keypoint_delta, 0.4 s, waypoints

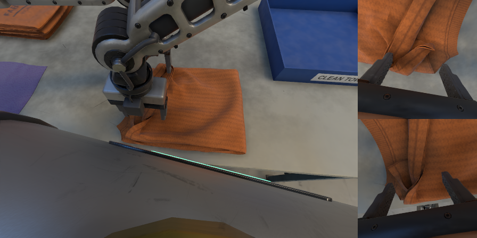R -87 347 173, -6 100 0, 99 6 -8, 84. L -77 347 324, 3 100 1, -100 3 8, 84. Base. Head 14 66. Camera 1228, 0 91 41, 100 0 0

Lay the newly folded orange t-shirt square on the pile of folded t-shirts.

R504503501495497502495502502 L509483504492496499492503499 B500500500
